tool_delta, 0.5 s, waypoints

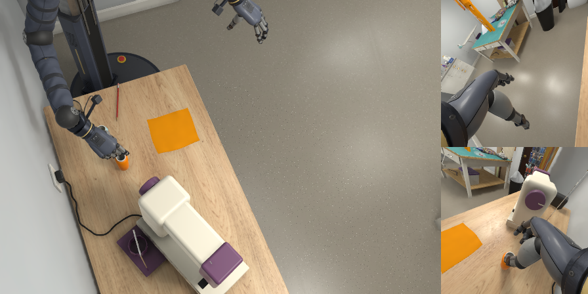R -216 1430 578, 33 92 20, 69 -9 -72, 35, tips 15 12 124, 15 82 125, 6 43 74, -10 40 66, -22 39 60. L 202 1226 931, 0 100 0, -93 0 37, 96, tips 15 12 123, 21 -106 124, 4 -106 125, -13 -107 122, -28 -104 102. Camera 1629, 9 92 38, 100 -9 0

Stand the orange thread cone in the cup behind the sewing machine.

R472494542480542549502t501498500i500502500m500500500r500500501l500500501 L500500500
